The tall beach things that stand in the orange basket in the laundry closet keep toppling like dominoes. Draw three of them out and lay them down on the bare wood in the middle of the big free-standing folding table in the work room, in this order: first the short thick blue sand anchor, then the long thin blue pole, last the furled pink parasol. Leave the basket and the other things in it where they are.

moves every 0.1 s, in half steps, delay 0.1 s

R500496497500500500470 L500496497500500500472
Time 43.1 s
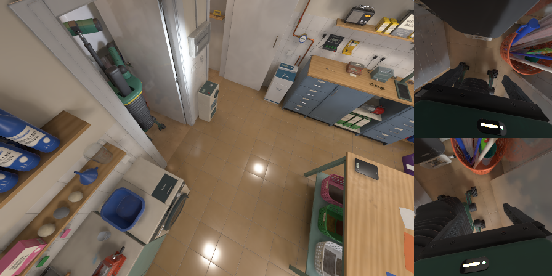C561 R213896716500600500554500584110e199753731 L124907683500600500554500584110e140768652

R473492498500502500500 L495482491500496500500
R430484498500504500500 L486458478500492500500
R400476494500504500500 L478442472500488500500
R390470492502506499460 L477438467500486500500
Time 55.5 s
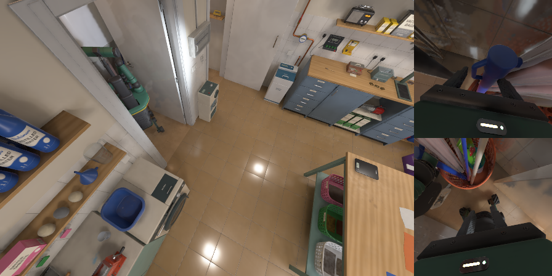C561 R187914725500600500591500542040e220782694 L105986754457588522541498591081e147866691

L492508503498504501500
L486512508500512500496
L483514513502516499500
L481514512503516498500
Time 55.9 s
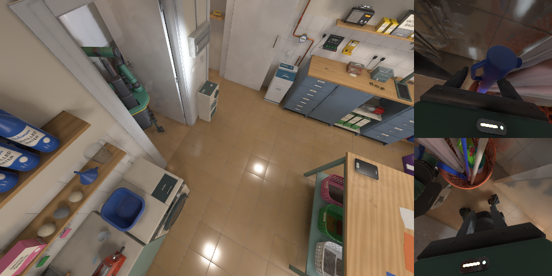C561 R187914725500600500591500542040e220782694 L104987755458587524545497589076e146867691

L484512512504518499500
L487510515504520499496
L489510516504520499500
L489510511504518499500
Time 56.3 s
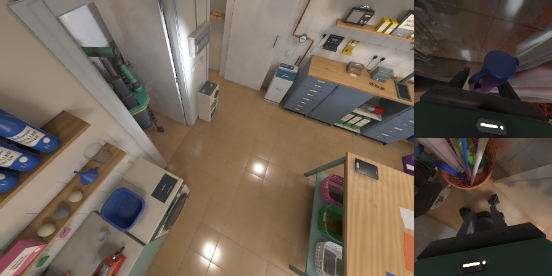C561 R187914725500600500591500542040e220782694 L102988758464587534557492582072e143868690

L495504506
hold
hold
hold
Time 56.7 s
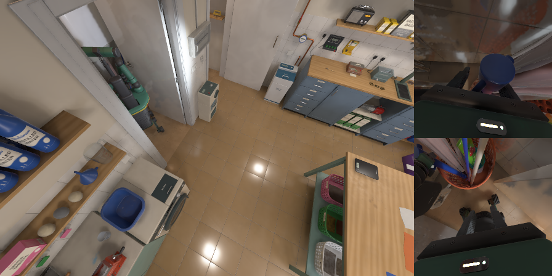C561 R187914725500600500591500542040e220782694 L100989760467586538563490577072e141869689

L505500506502498499497
L509500511
L511498514503498498497
L513498513505498496500
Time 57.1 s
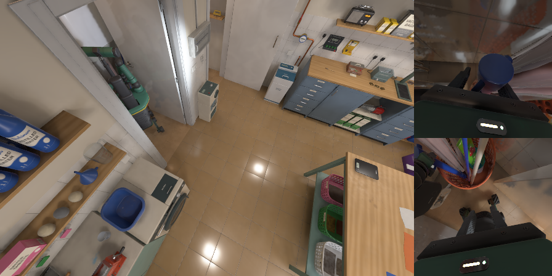C561 R187914725500600500591500542040e220782694 L100989761467586539563490577068e141869689

L511498511503498498497
L510498510502500499500
L509502505502500499497
L512506506
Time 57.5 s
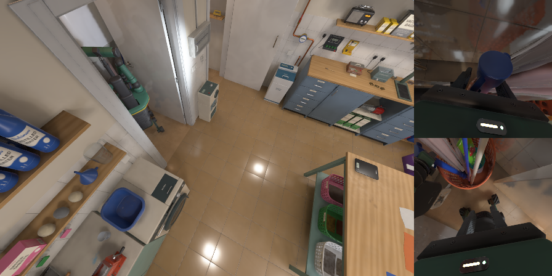C561 R187914725500600500591500542040e220782694 L102989762468586539562488577061e141870688

L513508500500500500497
L516510501
L514510499500500500497
L513508497
